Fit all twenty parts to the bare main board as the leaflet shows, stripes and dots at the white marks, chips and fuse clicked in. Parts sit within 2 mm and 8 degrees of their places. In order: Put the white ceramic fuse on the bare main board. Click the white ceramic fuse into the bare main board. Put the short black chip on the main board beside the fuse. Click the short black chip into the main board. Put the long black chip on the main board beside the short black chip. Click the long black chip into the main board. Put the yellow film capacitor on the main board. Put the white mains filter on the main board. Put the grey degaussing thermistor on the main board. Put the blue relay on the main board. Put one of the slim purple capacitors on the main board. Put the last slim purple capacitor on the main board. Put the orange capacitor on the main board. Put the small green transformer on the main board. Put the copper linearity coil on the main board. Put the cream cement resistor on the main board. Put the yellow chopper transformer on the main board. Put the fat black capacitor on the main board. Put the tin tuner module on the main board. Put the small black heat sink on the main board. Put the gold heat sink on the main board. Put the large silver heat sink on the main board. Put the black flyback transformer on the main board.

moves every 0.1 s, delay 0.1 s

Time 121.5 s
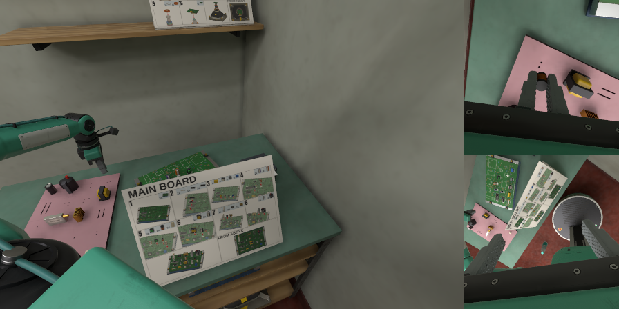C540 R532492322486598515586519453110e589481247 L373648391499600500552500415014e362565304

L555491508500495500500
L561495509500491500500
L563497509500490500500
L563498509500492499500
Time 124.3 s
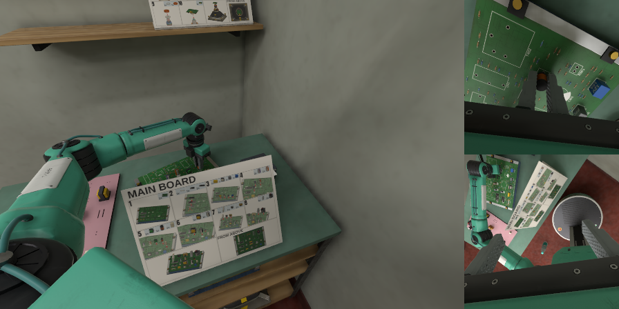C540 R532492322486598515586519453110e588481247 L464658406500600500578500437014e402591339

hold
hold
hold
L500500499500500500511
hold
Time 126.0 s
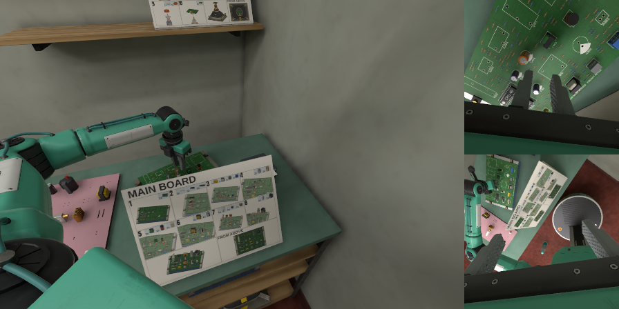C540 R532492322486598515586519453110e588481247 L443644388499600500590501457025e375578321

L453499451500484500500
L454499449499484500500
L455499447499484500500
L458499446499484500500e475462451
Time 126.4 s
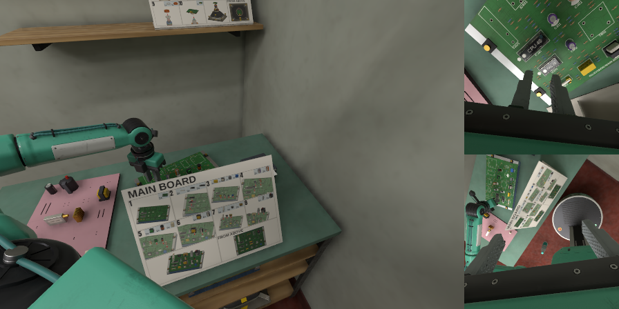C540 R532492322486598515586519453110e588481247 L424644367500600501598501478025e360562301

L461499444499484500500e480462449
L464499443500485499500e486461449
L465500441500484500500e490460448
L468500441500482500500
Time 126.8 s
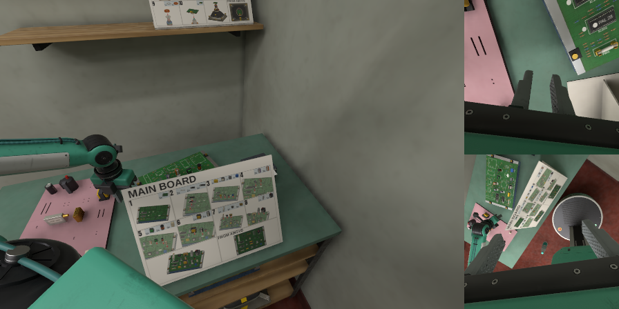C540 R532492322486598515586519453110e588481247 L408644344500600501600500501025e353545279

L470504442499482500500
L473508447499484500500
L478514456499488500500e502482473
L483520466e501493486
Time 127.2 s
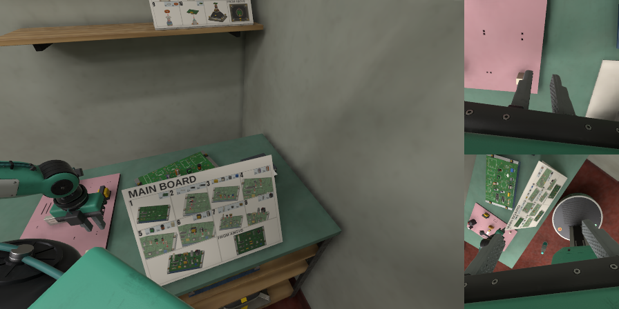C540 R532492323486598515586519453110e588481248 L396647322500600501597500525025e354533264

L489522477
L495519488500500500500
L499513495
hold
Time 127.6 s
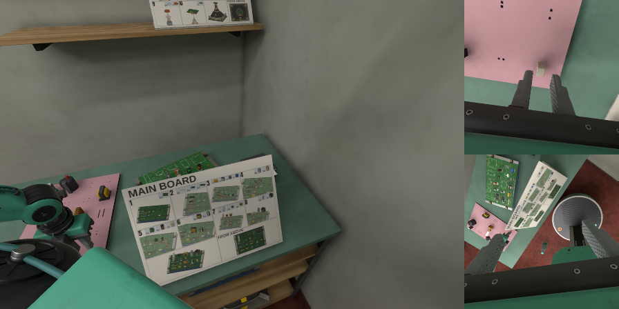C540 R532492323486598515586519453110e588481248 L392656314500600500596500528025e354533264

L500500499
hold
hold
hold
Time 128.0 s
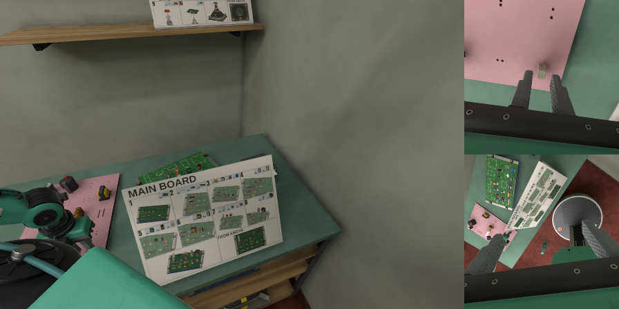C540 R532492323486598515586519453110e588481248 L392657314500600500596500528025e354534264

hold
L501500500
hold
hold
hold
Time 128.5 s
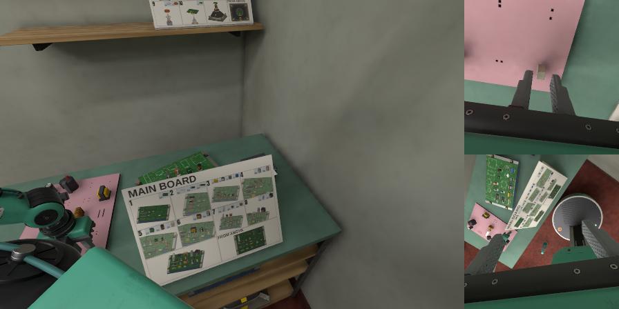C540 R532492323486598515586519453110e588481248 L392657314500600500596500528025e354534265

L499504499
L499510499500499500500
L500513499
L500512499
L500507499
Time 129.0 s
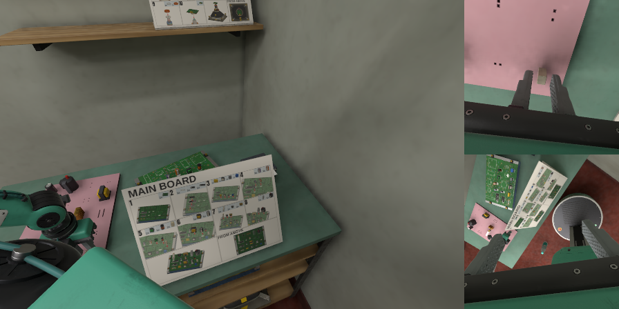C540 R532492323486598515586519453110e588481248 L391661314500600500596500529025e353537268

L500503499
hold
hold
L501499499500500500475
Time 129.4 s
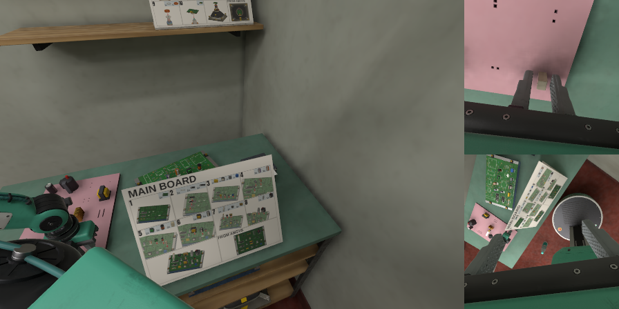C540 R532492323486598515586519453110e588481248 L391663315500600500596500529025e353537269

hold
hold
hold
hold
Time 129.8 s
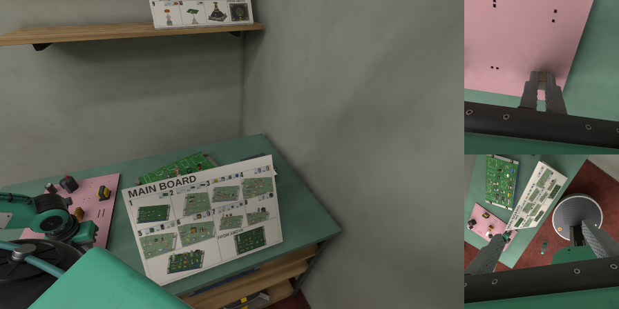C540 R532492323486598515586519453110e588481248 L391663315500600500596500529011e353537269

hold
L500493498
L500487499
L502480501
L505475505e500493487
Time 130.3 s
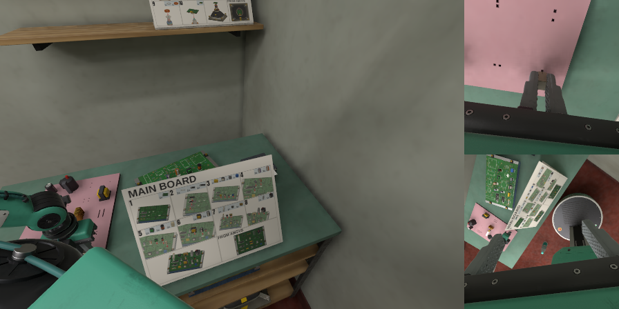C540 R532492323486598515586519453110e588481248 L392658315500600500596500529011e354535266

L512471517500501500500
L521470531500503500500
L529477543500513500500
L534486550500523500500
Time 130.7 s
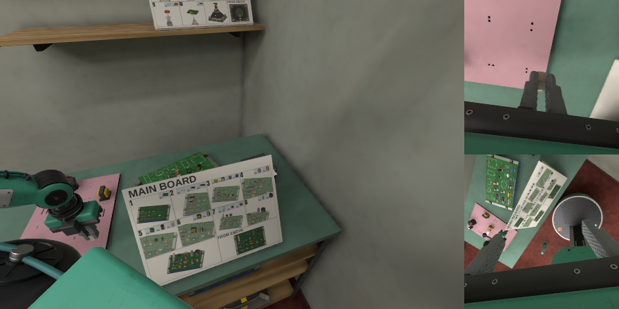C540 R532492323486598515586519453110e588481248 L399647327500600500598500521011e353537269

L537494553500525500500e501537548
L538497553501522500500e505542550
L539498552501519500500
L540498550501518500500
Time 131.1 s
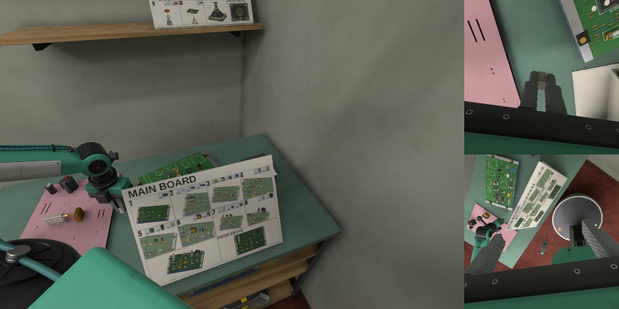C540 R532492323487598515586519453110e588481247 L415646349500600499599500489011e355553289

L543499548501518500500
L544499547501519500500
L546499545501519500500
L548499544501518500500
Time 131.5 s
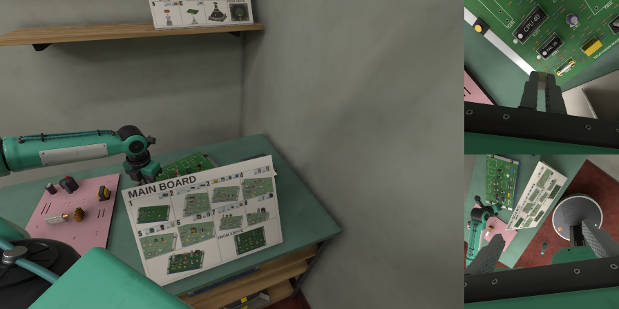C540 R532492322486598515586519453110e588481247 L432646369500600499593499462011e365569310

L550499541501518501500
L551499539501518501500e543527544
L552499538501519500500
L552500537501521500500
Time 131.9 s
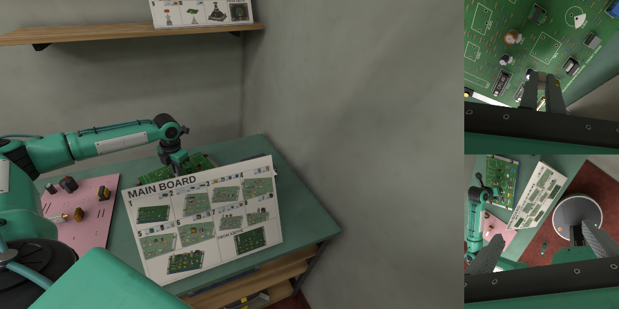C540 R532492322486598515586519453110e588481247 L453646386500600499579500439011e383581328

L550503533501522500500
L545506530501520500500
L537511524501512500500
L528515518501505500500
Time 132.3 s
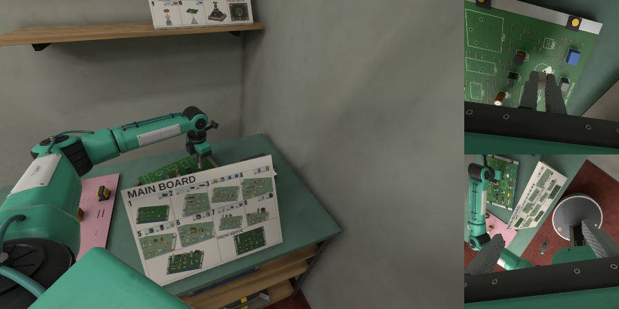C541 R532492322486598515586519453110e588481247 L472649400500600499560500420011e402588340

L516516511
L506514504
L501508500
hold
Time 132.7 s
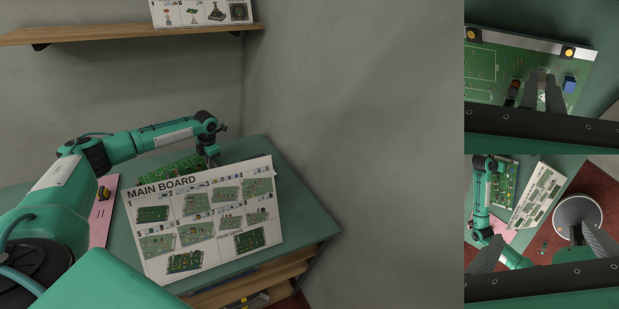C541 R532492322486598515586519453110e588481247 L476655403500600500560500420011e407591342

hold
hold
hold
hold
L500499498
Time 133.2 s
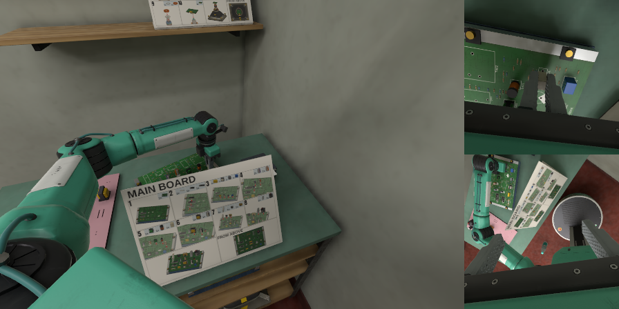C541 R532492322486598515586519453110e588481247 L476655403500600500560500420011e407591342

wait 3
L500499498
L500500498
L500501498
L500502498
L500503498
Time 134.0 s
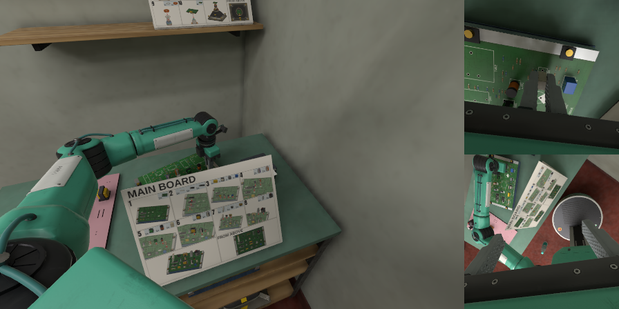C541 R532492322486598515586519453110e588481247 L476655403500600500560500420011e407591342

L501504499
L501504499
L501504499
L500502499
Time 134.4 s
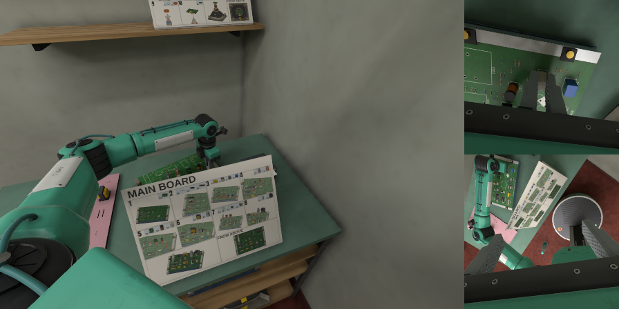C541 R532492322486598515586519453110e588481247 L476658402500600500560500420011e407592342

hold
hold
hold
L500500499500500500510
hold
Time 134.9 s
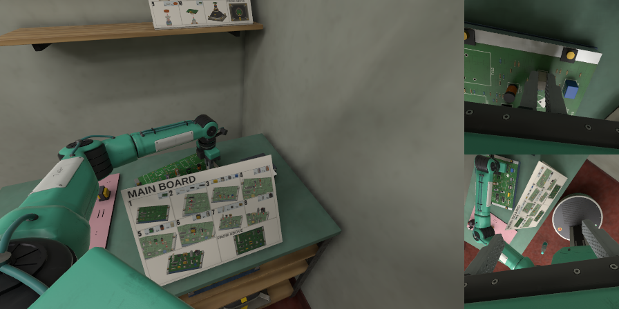C540 R532492322486598515586519453110e588481247 L476658403500600500560500420011e407592342

hold
hold
L500493498
L500484498
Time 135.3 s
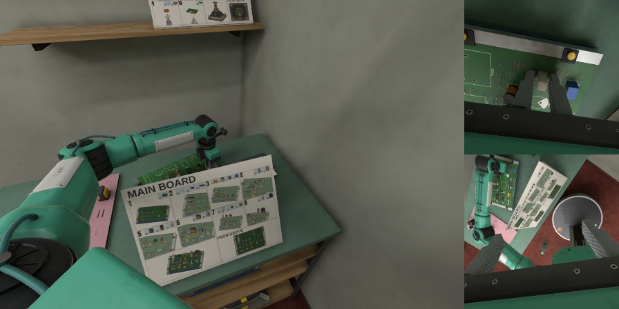C541 R532492322486598515586519453110e588481247 L476658402500600500560500420021e407592342

L495479497500501500535e495489501
L486480495
L471485491500503500500
L456492486500505500500
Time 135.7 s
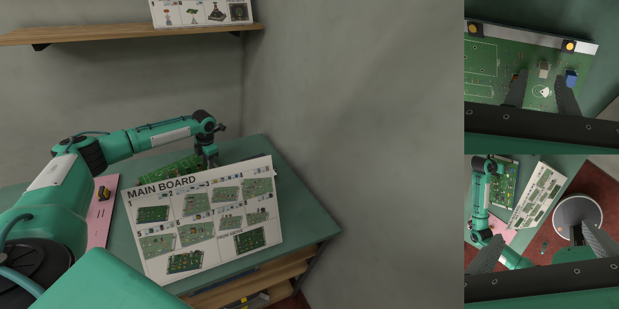C541 R532492322486598515586519453110e587481247 L472651401500600500559500419056e401588340

L444497482500505500500
L438499480500506500500
L437499479500506500500
L437499479499506500500
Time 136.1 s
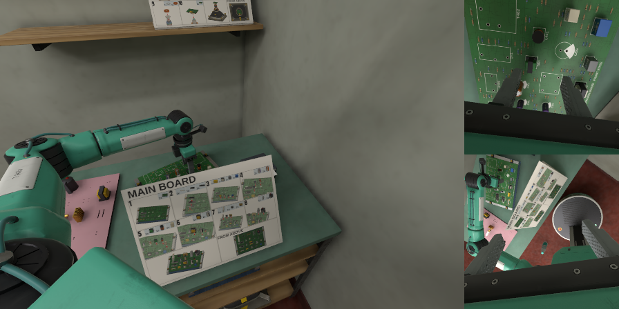C541 R532492322486598515586519453110e588481247 L449650394500600500551500414056e382582327

L437498480499506500500
L436498480500507500500
L437499480500506500500
L436499479500506501500
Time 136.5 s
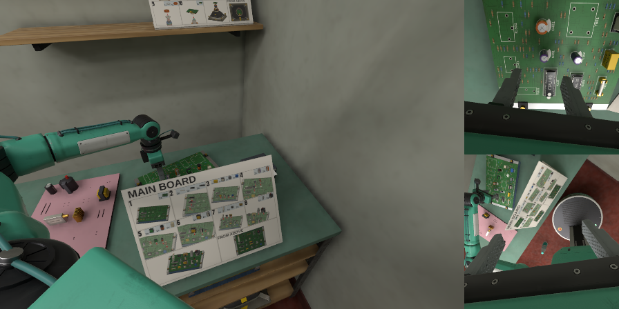C540 R532492322486598515586519453110e588481247 L422650386500600500543500410056e367571312

L437499480500507501500
L437499480500507500500
L439500480500507500500
L444500481499507500500
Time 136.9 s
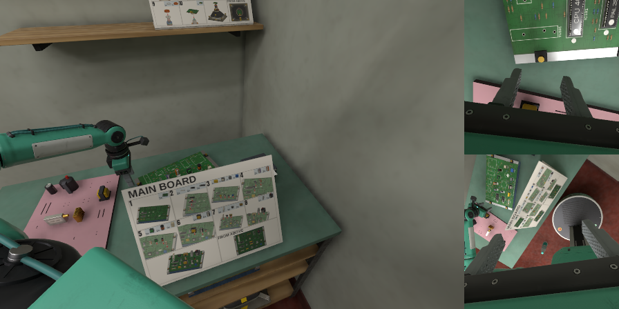C540 R532492322486598515586519453110e588481247 L396650378500600500534500406056e359560298

L453501484499506500500e492487481
L463502488
L475503492
L486505494
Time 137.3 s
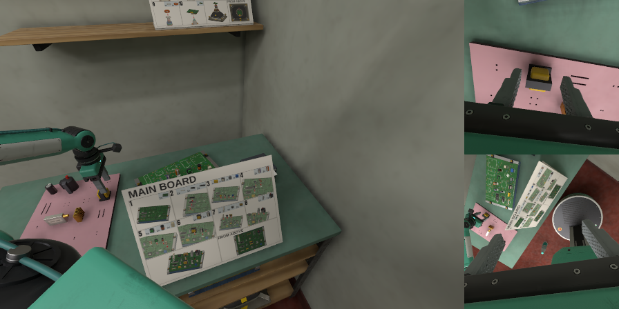C540 R532492322486598515586519453110e589481247 L378651372500600500528500404056e356555292

L494504497
L498502498
hold
hold
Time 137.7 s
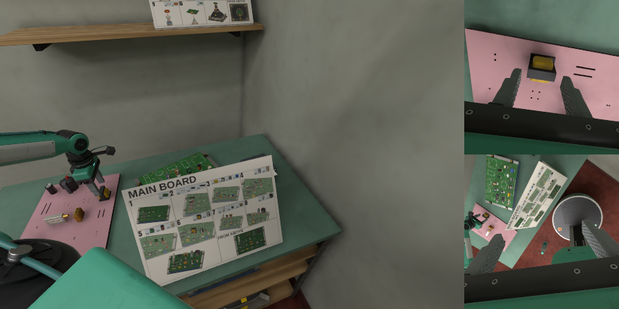C540 R532492322486598515586519453110e589481247 L375653372500600500528500404056e356555292

hold
L501505499
L502512500
L502515500
L501514499
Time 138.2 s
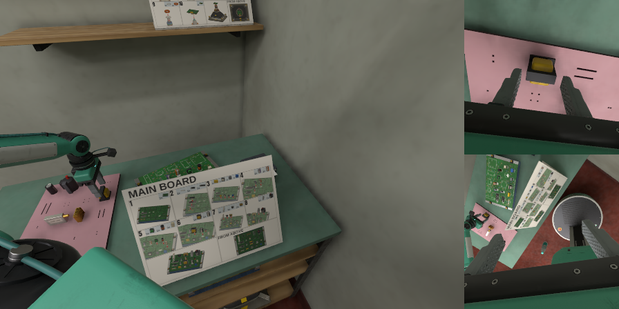C540 R532492322486598515586519453110e588481247 L375657372500600500528500404056e357556294

L500509498
L500504498
hold
L501499499
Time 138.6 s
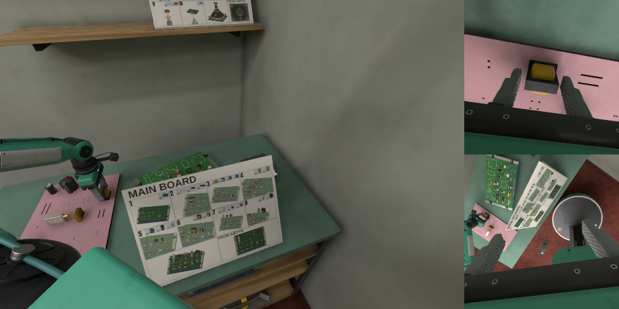C540 R532492322486598515586519453110e589481247 L375660372500600500528500404056e357557295

L501498499501500500475
hold
L500499499
hold
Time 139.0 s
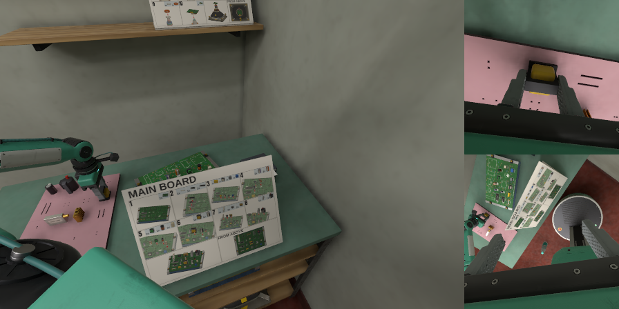C540 R532492322486598515586519453110e588481247 L375660372500600500528500404041e357557295

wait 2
L500493499
L501486499
L502478499
L506473500
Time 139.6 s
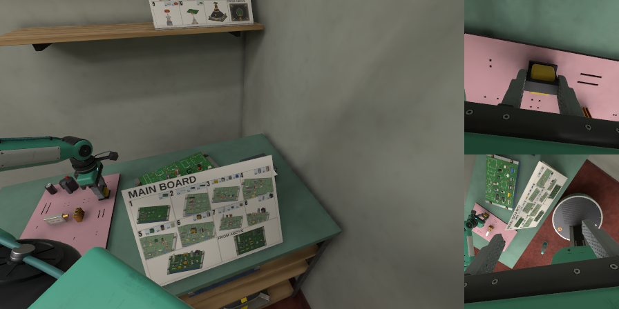C540 R532492322486598515586519453110e589481247 L376657372500600500528500404041e357556293

L517466503
L529464505500497500500
L535471506500486500500
L536482506500473500500
